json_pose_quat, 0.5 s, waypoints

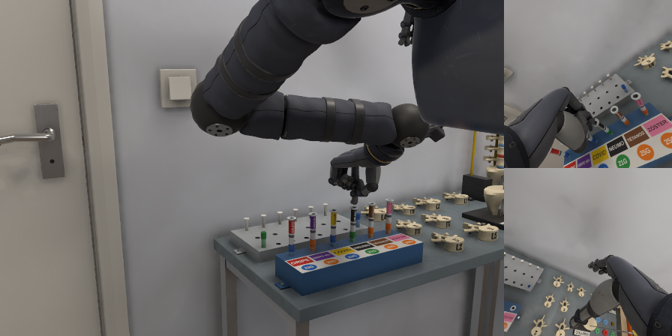R 531 -205 437, 0 0 -100, 100 0 0, 96, tips 15 -12 123, 21 106 124, 4 106 125, -13 107 122, -28 104 102. L 441 5 112, 22 4 -97, -96 -16 -23, 0, tips 21 -43 80, 18 -44 123, 6 -44 74, -10 -40 66, -22 -39 60. Camera -328 466 367, 93 -30 -21, -31 -95 -2
{"right": {"position": [0.531, -0.205, 0.437], "rotation": [0.001, -0.707, -0.707, 0.000], "gripper": 0.096, "thumb": [0.015, -0.012, 0.123], "index": [0.021, 0.106, 0.124], "middle": [0.004, 0.106, 0.125], "ring": [-0.013, 0.107, 0.122], "little": [-0.028, 0.104, 0.102]}, "left": {"position": [0.441, 0.005, 0.112], "rotation": [0.087, -0.759, 0.641, -0.075], "gripper": 0.000, "thumb": [0.021, -0.043, 0.080], "index": [0.018, -0.044, 0.123], "middle": [0.006, -0.044, 0.074], "ring": [-0.010, -0.040, 0.066], "little": [-0.022, -0.039, 0.060]}}

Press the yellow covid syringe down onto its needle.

{"right": {"position": [0.530, -0.205, 0.438], "rotation": [0.000, -0.707, -0.707, 0.000]}, "left": {"position": [0.431, 0.052, 0.117], "rotation": [0.087, -0.758, 0.642, -0.074], "thumb": [0.021, -0.044, 0.081], "index": [0.017, -0.047, 0.124], "little": [-0.022, -0.038, 0.060]}}
